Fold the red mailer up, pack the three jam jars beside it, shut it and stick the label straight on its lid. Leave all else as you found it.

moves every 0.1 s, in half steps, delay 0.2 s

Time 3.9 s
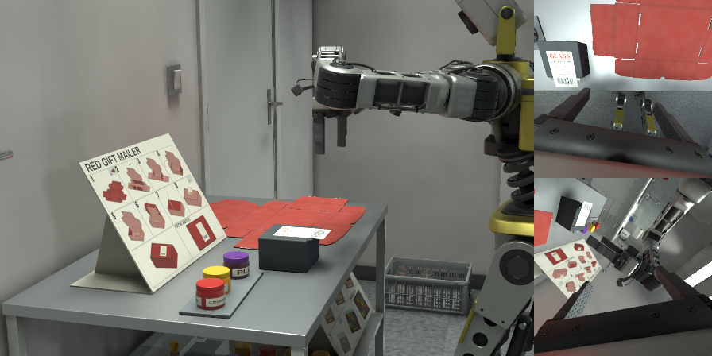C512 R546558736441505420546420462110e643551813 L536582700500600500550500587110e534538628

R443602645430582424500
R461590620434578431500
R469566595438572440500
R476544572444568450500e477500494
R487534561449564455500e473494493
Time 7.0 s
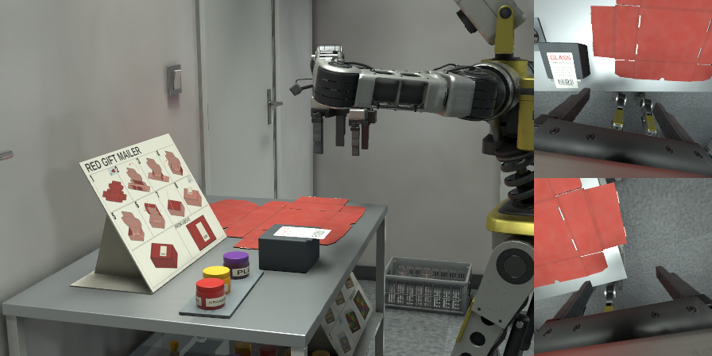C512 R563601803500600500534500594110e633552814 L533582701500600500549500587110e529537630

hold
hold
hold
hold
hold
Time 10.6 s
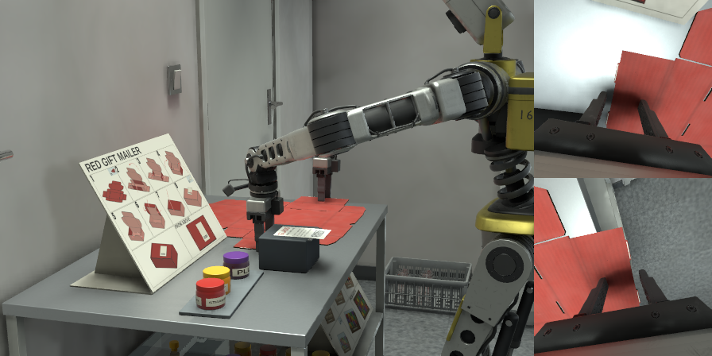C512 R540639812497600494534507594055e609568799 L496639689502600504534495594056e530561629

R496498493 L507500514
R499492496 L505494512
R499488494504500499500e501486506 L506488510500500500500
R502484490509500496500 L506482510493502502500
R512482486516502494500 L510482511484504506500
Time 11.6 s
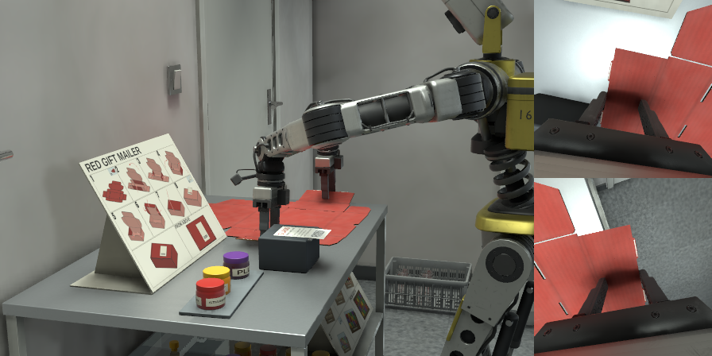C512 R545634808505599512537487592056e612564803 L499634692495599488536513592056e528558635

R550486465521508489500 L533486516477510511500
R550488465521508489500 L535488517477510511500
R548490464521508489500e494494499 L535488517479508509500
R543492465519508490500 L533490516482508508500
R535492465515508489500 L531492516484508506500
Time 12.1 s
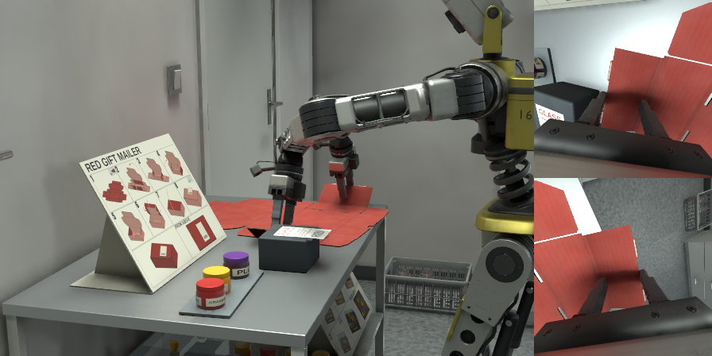C512 R559630800517591537541459582056e615562805 L506630693481591463540541582056e526556647

R528494468513506491500 L529494517486506507500
R520496470510504492500e484498488 L526496519491504504500
R513496472505504495500e484492490 L522496518493504502500
R504496476503502495500e479490487 L519498517494502501500
R496494481503500497500e482486489 L515496516496500501500
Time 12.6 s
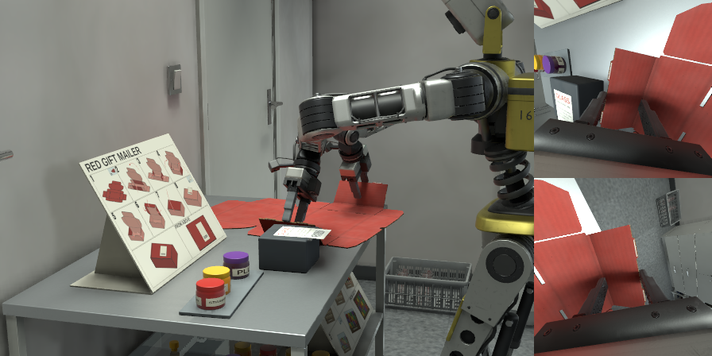C512 R567627794526583548541445573056e612562803 L512627696473584452540555573056e527556655

R498480493493500504500e502472509 L508482508508500494500
R503466503481500510500e526460529 L501468496519500488500
R503470505e525470525 L496472493516500492500
R502488500493500502500e508486508
hold
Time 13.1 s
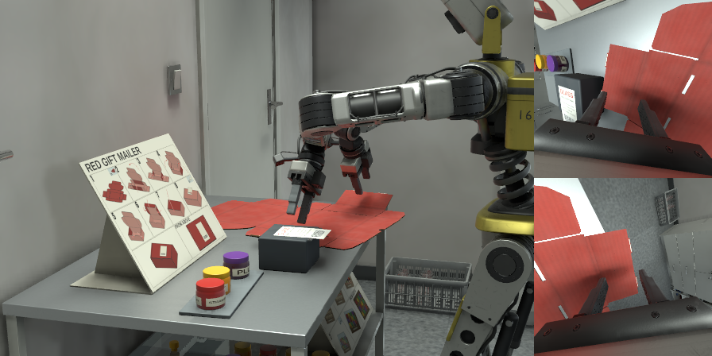C512 R568621791525586545543449575055e612555805 L514621698474586456543551575055e526553653

R500502502
R496500493496502501540 L506496499504500501460
R478492456479504501540 L539482499525502498460
R458484416459506500540 L576468500546506497460e501484412
R451486396451506499516 L599486507551508500475e505494421
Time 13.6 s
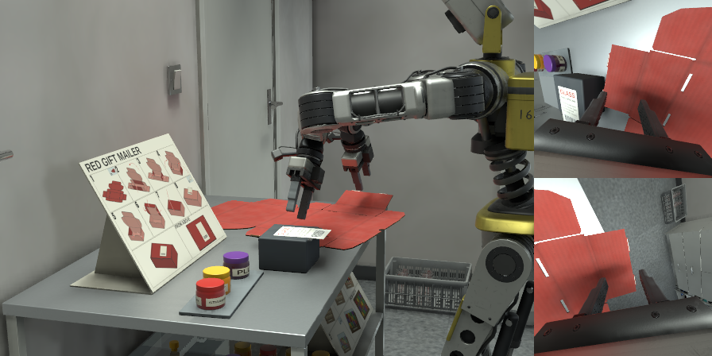C512 R567621790525588540544453577079e611554804 L516621698475588460543547577040e526552648

R454498392452508495500 L606514521545508501500
R462518392453508489500 L606528528541506500500
R468530392455508483500 L605530527539506501500
R472534393458508480500 L599532526534506504500
R473534399461508480500e458534428 L590536528525504508500
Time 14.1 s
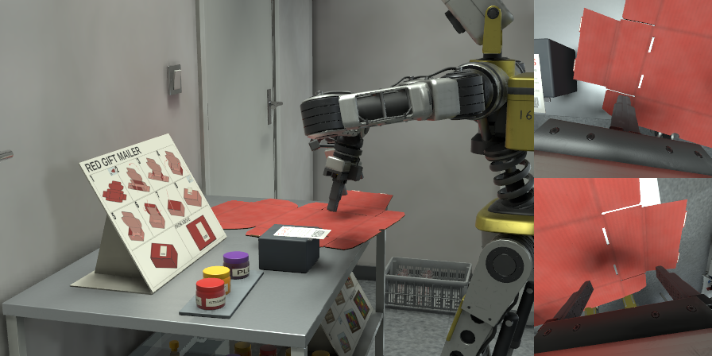C512 R556620765530595502548483586110e603560796 L539620701474596498549515586000e527554636

R479534417473506483500 L582542528518502511500
R487534433485502484500 L576544526511502513500
R490534440490500483500 L574546526509500514500e525566584
R490532448491500486500 L568542525509500514500
R495520468494500490500 L541526516
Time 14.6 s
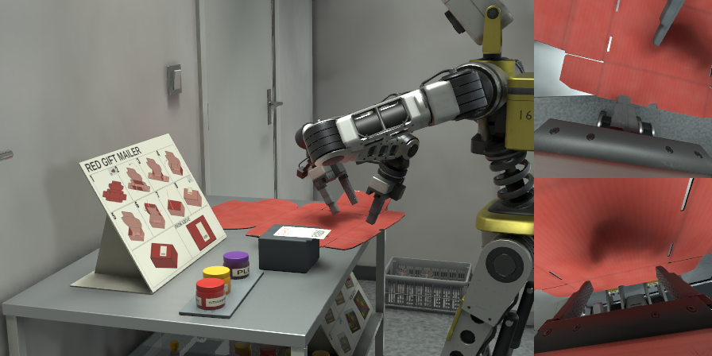C512 R550629740546585473551500586110e592569777 L563630708466592520551500586000e530570648

L515508506
hold
hold
L498500500
hold
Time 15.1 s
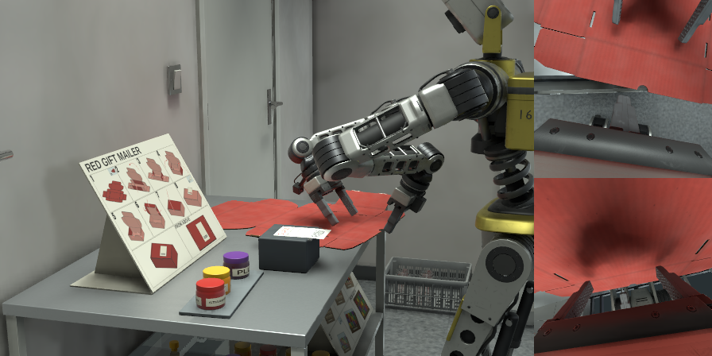C512 R549634733552579469551500586110e588571764 L573636712461589523551500586000e535579659

L498500500
L498500500
hold
hold
R500512500 L496518501
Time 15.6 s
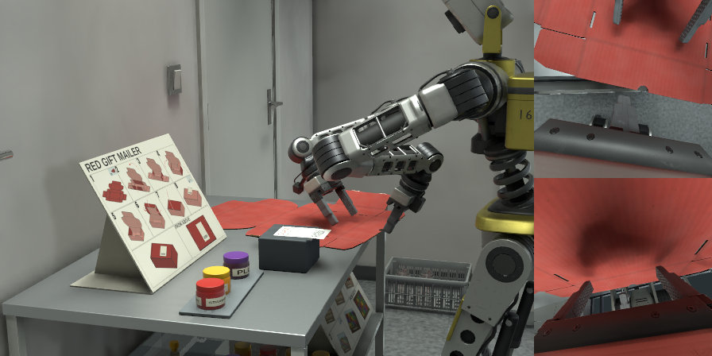C512 R548634733552580469551500586110e588571765 L572636712461589523551500586000e535579659

R498524500 L493538504
R498526500 L490552506
R500520500 L490550508e506512499
L484530508
R500514500 L478502513501500502500
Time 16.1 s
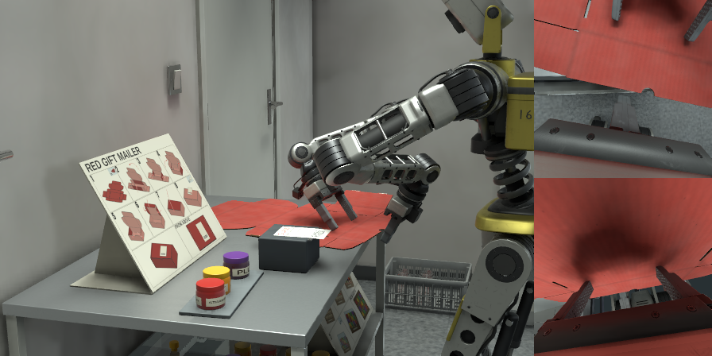C512 R548637733552579469551500586110e588572761 L571645713461589523551500586000e536581657

L481476512503500505500
L486458507503500505500
L484450508505500505500e488474505
L476446513506500510500
R502514500 L469440519510498517500
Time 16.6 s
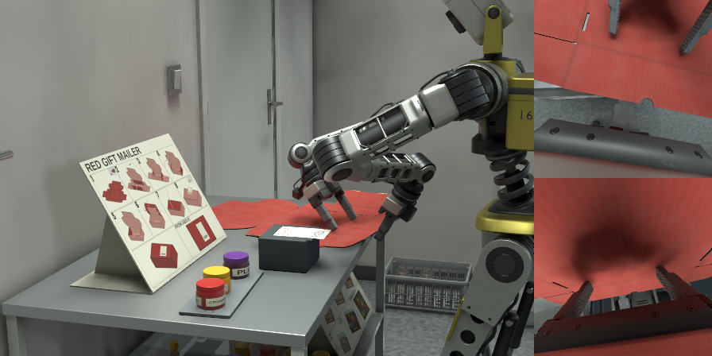C512 R548637733553579469551500586110e587572760 L567641715458587525551500586000e535579657

L461438524515498524500
L450450529516500527500
L443464534516500528500e491474510
L436482536514500526500e492478506
L438498536511500521500e495486503
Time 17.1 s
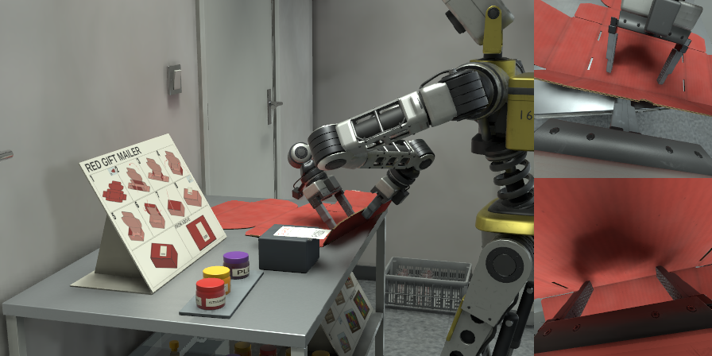C512 R548637733552580469551500586110e587572761 L558627720444576534551500586000e532573659

L448508529507500514500e498494500
L462514522504500507500e499498498
L472518516e499500498
L476518513e500502498
L484512506
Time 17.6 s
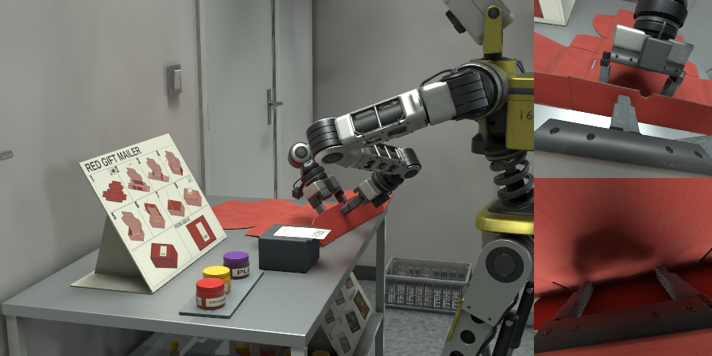C512 R548637733552580469551500586110e587572761 L545628728434564539551500586000e531570660

hold
hold
R502514500500498502460 L520488486494498490540
R502514500500498502460 L543470467489498479540e494484492
R502516499500500502472 L551464451489492471540e491482479
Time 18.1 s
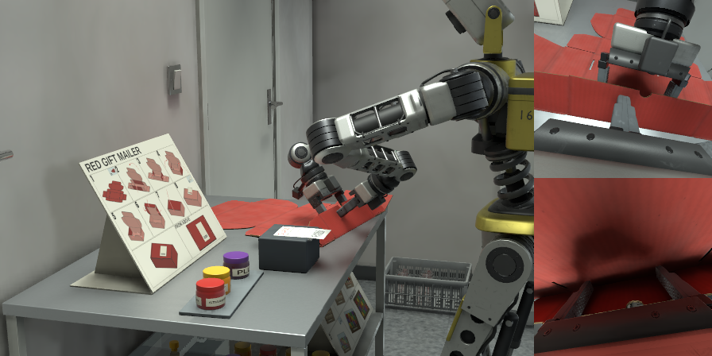C512 R548637733552580469551500586108e587572760 L544629729435565539551500586000e531570660

R503512497 L541462442492482463526e491486461
R503496497 L522464427499464452500e491488426
R501474502501500502500 L504468415504448448500e494486396
R486448525505500512500 L490478423510442459500e503490402
R475434552512502519500 L477490443512442476500e508496426
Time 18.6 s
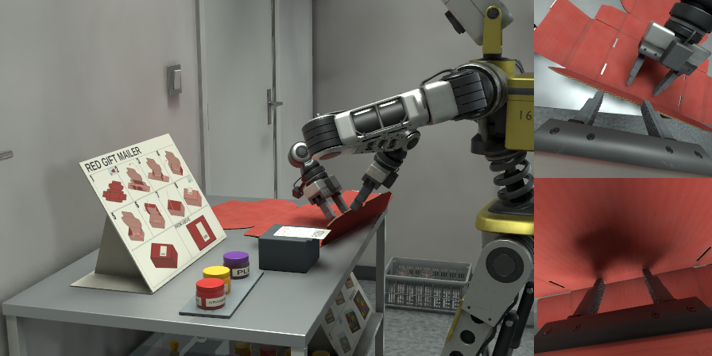C512 R548636733552580470551500586067e588572762 L554618713455586525532489594066e529566650

R489444563520518519500 L472498460511446488500
R514456561527534517500 L473502467510452494500
R531460559531544518500 L473502469507454496500
R541460561534554521500e570462603 L469502466509450496500
R553464564534562522500e579462597 L466504463512446495500
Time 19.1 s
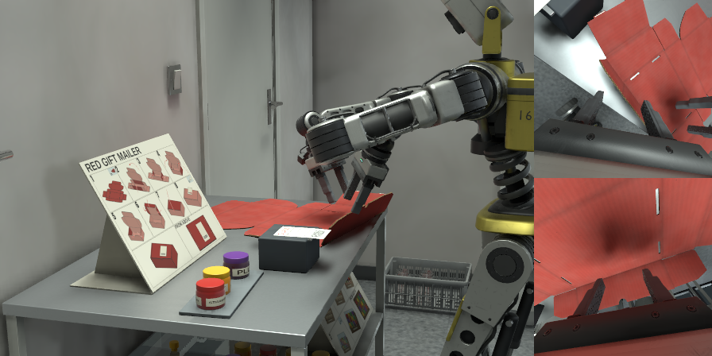C512 R548622747534592478565494576067e594565783 L547616700461591514481477596066e530566631

R568476558531566526500 L464504461512442495500
R577488547528568529500 L467502465511446497500
R579492540526566529500 L480502479507466498500
R578496533526562529500
R569504521528552527500
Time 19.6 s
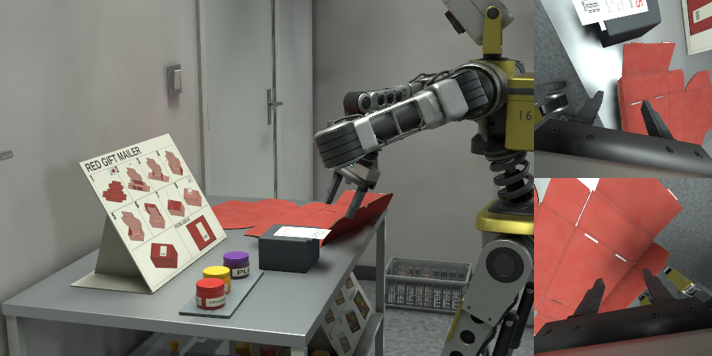C512 R566615763499600499598501518067e622557810 L539617690461592504437470572066e534566621

R558512508529542525500 L500500500
R553514502529538525500
R549512503527536525500
R531504501517524516500
hold
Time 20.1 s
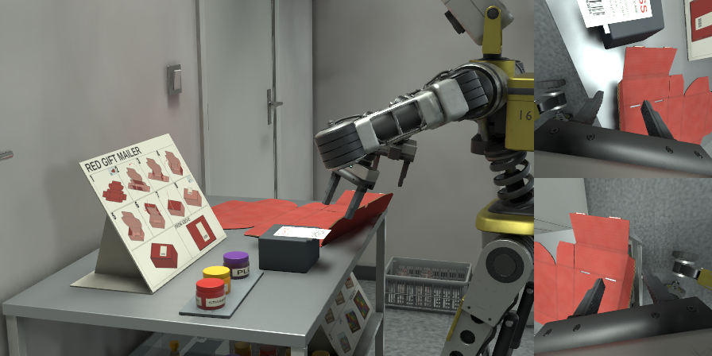C512 R581617766480594526596525484067e629559813 L538617690461592504436470571066e534566620

hold
hold
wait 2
L502500500
hold
L502500500
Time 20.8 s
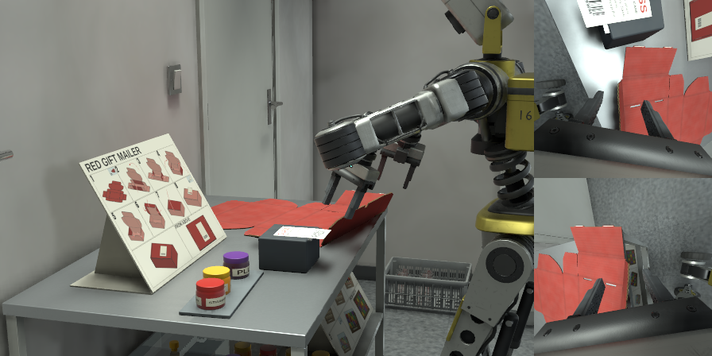C512 R584617766478592532593530479067e628561812 L538617690461592504437470571066e534566620

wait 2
R493522502 L493520502e501502502
R488542505 L484540506500502500500e502506500
R484548506 L480548507
R485542505500502500500 L482544506
R491526502 L491528504
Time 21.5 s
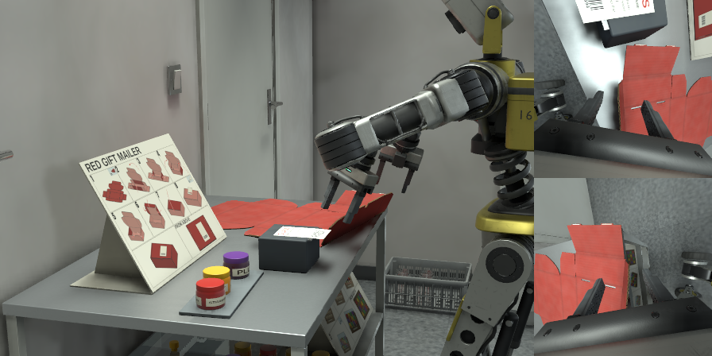C512 R582623767478592532593530479067e628564812 L537623691461592504437471572066e534568621

R498510500
hold
hold
R500500500500500500460 L498500500500500500460
R500500502500500500460 L498500500500500500460
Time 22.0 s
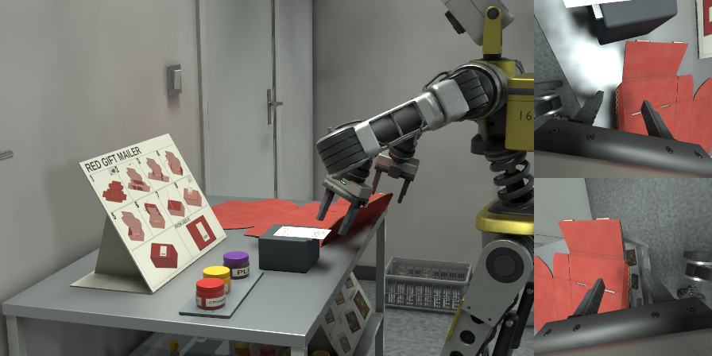C512 R580627767479592533593530478067e628566811 L535627692461592504437471572066e535569621

R500500502500500500460 L500500500500500500460
R500500500500500500463 L500500500500500500470
hold
L505506495
R506508501
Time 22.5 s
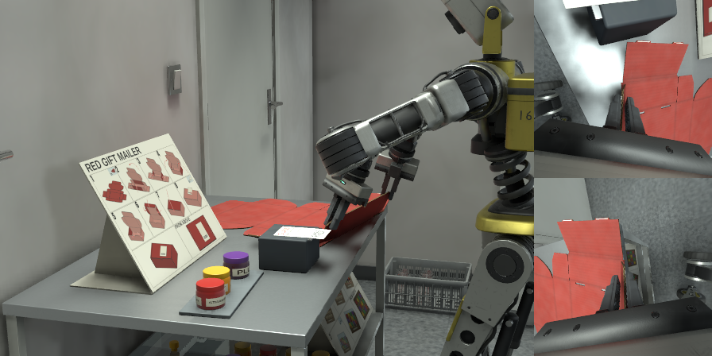C512 R580626767477592533592531478003e628566811 L535626692461592505437469572002e535569621

hold
hold
R488502505506466485500e491476504 L491502512484534498500
R469496511512432476500e485460505 L482496531471566499500
R459496509512418474500e483460502 L482496541469580499500
R458500504512418476500e482466500 L485500546473580500500
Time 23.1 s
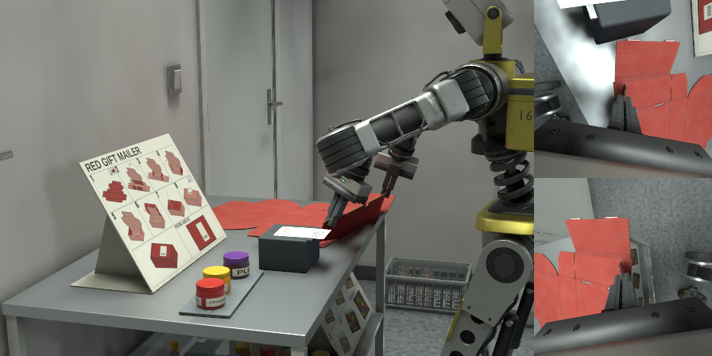C512 R579626768477592532595529486002e627564811 L534626693461592506444471577002e534568622

R457502498509416478500e479470495 L488502549476580498500
R458504494507416479500e479474493 L494506550478582497500
R460506488506418483500e479476493 L500508549481582495500
R465508483504418484500 L507508549484580496500
R470506478507416489500 L514508546488580499500
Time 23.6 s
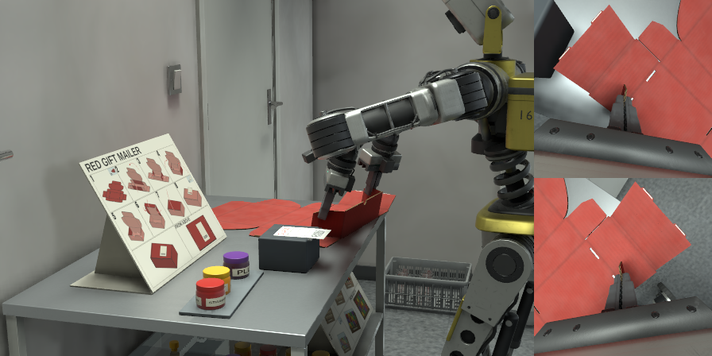C512 R567625768477595522581507559002e623554811 L530625705469595511513493599001e530562631

R478506472507416496500 L521506542491580504500
R485504468507418498500 L526506537493580504500e493486521
R491506469509418498500 L531506534495580505500e494486523
R497506468507416498500 L536506529495580505500e495486521
R504506466507416498500 L540506524495580505500
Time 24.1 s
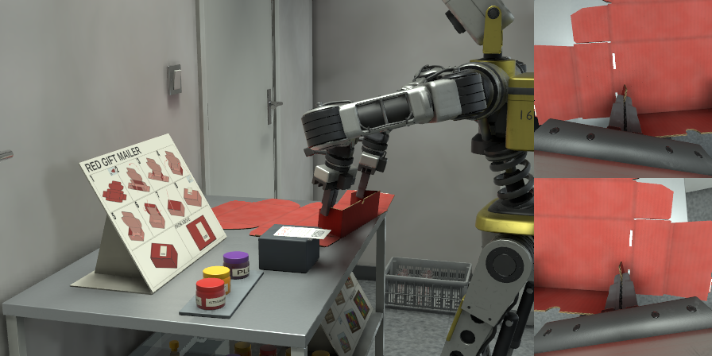C512 R561626760475597507510496599002e618549809 L536626717482596519582504557001e527558639

R510506467507418498500e491484496 L541506518495580505500
R515508471507424498500e491482496 L538508513495576505500
R511506482504452499500 L526506510495548503500
R501504496500488500500 L508504508500510500500
R489502512496532501500 L488502505502468499500
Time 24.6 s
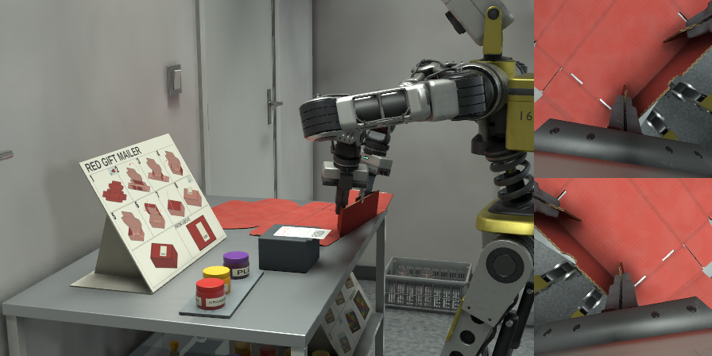C512 R563626753477597495441490580002e616545808 L545626721493597522599510490001e526555643

R481502526493566504500 L470502503507434498500
R485500536494584509500 L462500495511416498500
R491498539495590513500 L464498489514410501500
R500496541494590517500e519516509 L466496479518408504500e505514481
R509496541493590519500 L472496473521408505500
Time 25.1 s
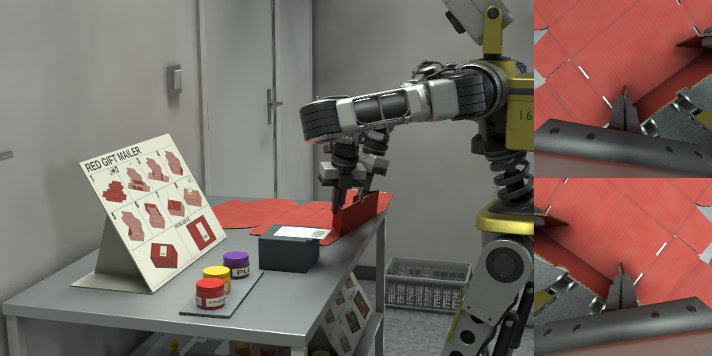C512 R561626757474597501474492596002e618548809 L540626721486597522596508526001e527557642

R517496539491592520500 L475496465523408506500
R522498536491586520500 L480498462522414503500
R515500522493556513500 L490500475516444502500
R506502510
L498504500502494500500
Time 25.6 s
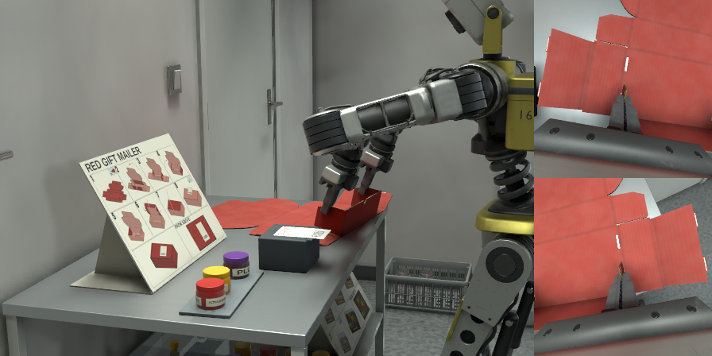C512 R564624768466592521557502582002e625554812 L533624713465592519542498591001e529563635

R500502502500502500500
hold
R500502502500502500540 L498504500500498500540
R500502502500502500540 L498504500500498500540
R500502502500500500540 L500502500501498502536
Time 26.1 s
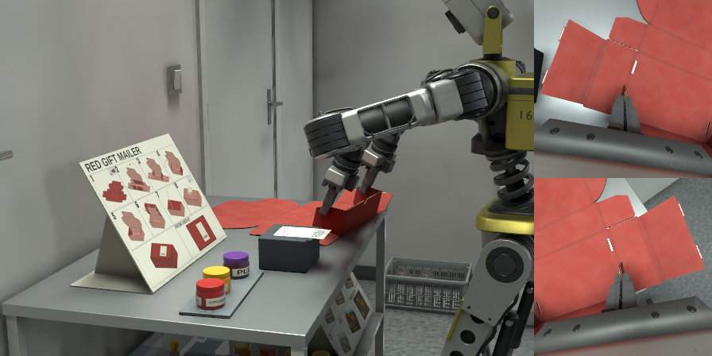C512 R565624768466592522560503580002e625555812 L532624712464592518538497592001e529563634

R500502502501500502540
R500502502501502502540
R500500500500502500520
hold
hold
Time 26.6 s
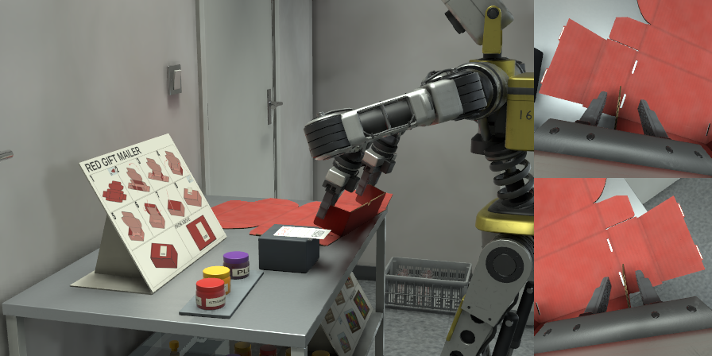C512 R565624769466591522561503579044e625555812 L533624712463591518538497593055e529564635

R495502503499498498500 L493502502499502498500
R474508521494488484500e492484498 L466508512489510485500
R449512541488480472500e484474496 L437512522482518473500
R435512558482482471500 L418512526483520469500
R437510567482486473500 L411510520487514470500
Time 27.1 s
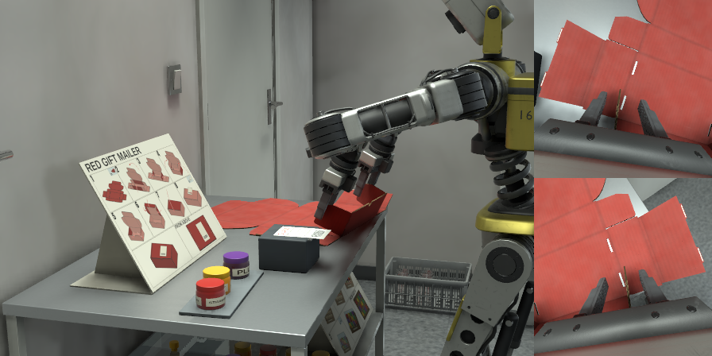C512 R563625770470593519558502581055e624554812 L530625713468593516540498591055e529563635

R441510574481492477500 L405510512490508473500
R442512581482496481500 L401510509493504476500
R444518579485498486500 L404518506496502481500
R449524574488500489500 L410526505497500485500
R467520550493500494500 L438520502498500491500
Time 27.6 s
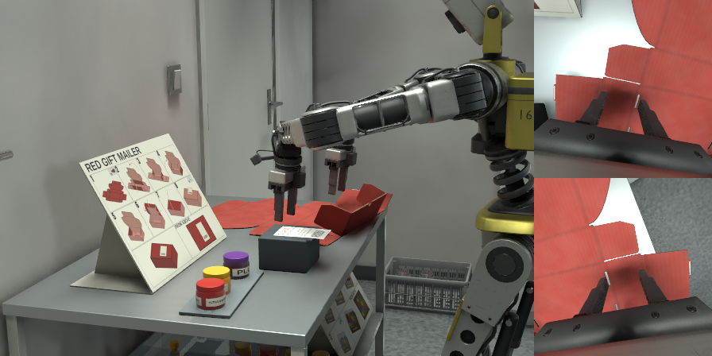C512 R546628789492600501550504587055e617553808 L505628718495600507550496587055e527561646

R487510521
L496502499
hold
hold
hold
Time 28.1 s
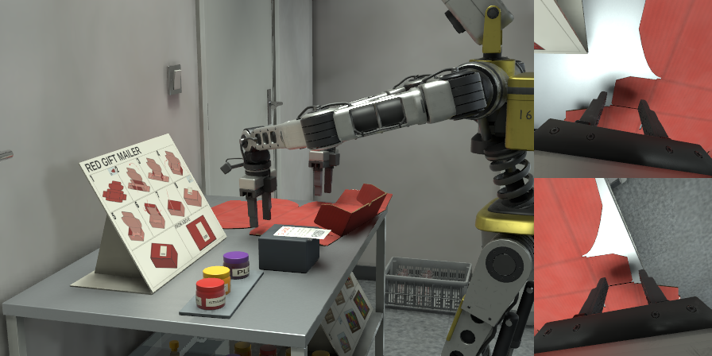C512 R539632799497600494549507587055e610557803 L493632719503600506550493586055e528563656

R497520497 L502520500500498500500
R492538492500498500500 L505538503e504512509
R492538490 L507540506
R494524492 L502524507
R496514493 L504512507
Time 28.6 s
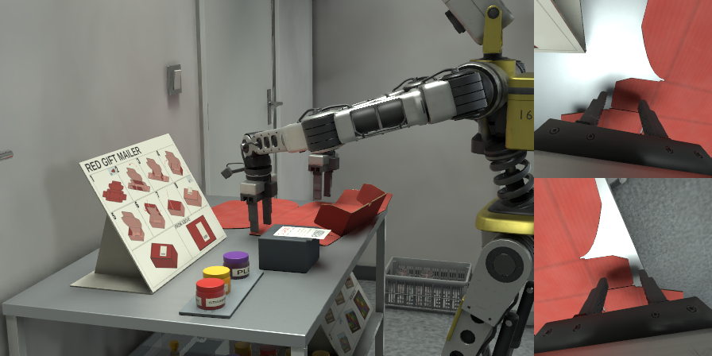C512 R537637798497600494549506587055e608561800 L493637719503600506549494587055e529565657

R494506490 L505506512
R491504486 L509506514
R490504483 L510504517
R493498488 L509500514
R496492491 L506494510
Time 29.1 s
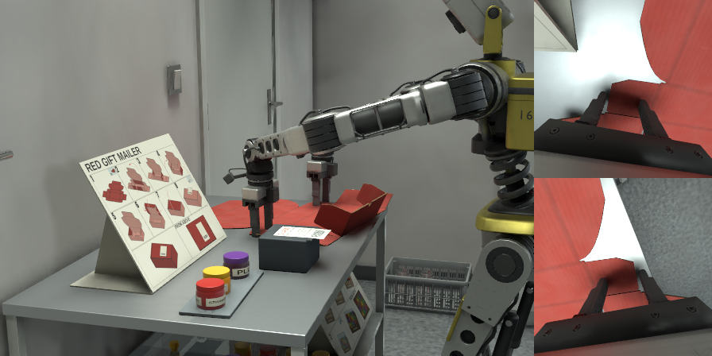C512 R536639797497600495549505587055e606562799 L494639721502600504549495587056e529565659

R496486491502500499500e492484498 L506486510498500501500
R495480488510500494500 L506480510490500506500
R493478488516498492500 L507480512484500508500
R493480486521498489500 L509480514481502512500
R492480484521500489500 L510480517478502513500
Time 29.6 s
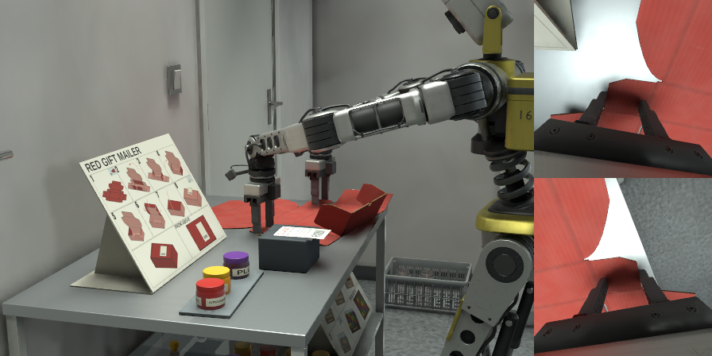C512 R536636796500600500549500587056e604559798 L494636721500600500548500587056e529564661

R491480479521500489500 L510480519479500511500
R491482479519498488500 L511482521479500509500
R489484477517498490500 L513484522481502510500
R489488477514500491500 L513488522486502507500
R492494482507500496500 L510492519493502502500
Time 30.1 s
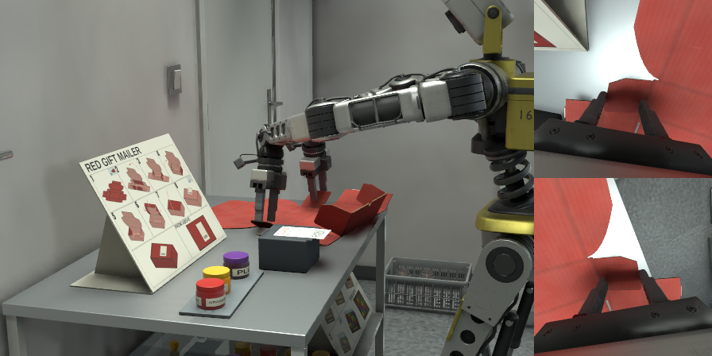C512 R535630794513596523547473584056e595555788 L495631724487596476546527584056e532560674

R502500500486498507500 L500498500514502493500
R512508519465498518500 L491506479535502482500e469496416
R514518526455500526500 L486518472545500474500
R511524521452500528500 L488524481548500472500
R503524505453500526500e555526544 L499526498548500472500
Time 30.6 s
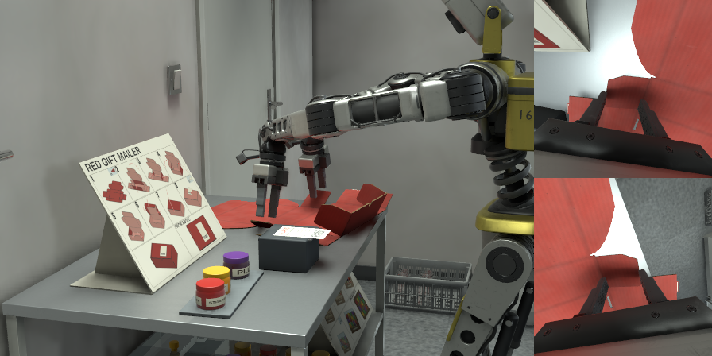C512 R535630795508599514548484586055e602556796 L495630722492599486549516586055e529560664

R494516490458500523500e539524526 L505516512542500477500
R488492481467500519500 L510492519533498483500
R484468472476500513500 L516468528524500487500
R474456453486500509500 L526456545516502492500
R469460441491498504500 L534460557510502494500
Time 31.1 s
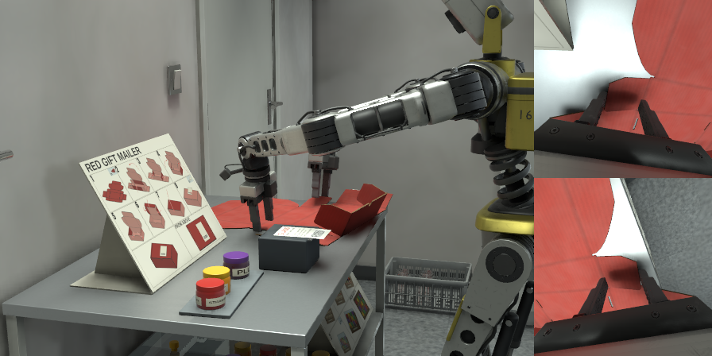C512 R536633796489597480548523585056e611560803 L494633722511597520547477585057e528565653

R466470436493500502500 L536470562505500495500
R463480431490500506500 L537480567509500496500
R463498433481500510500 L537500567519500490500
R467516441474500514500e490528483 L535518562526500486500
R474530453476500515500 L526532547524500487500
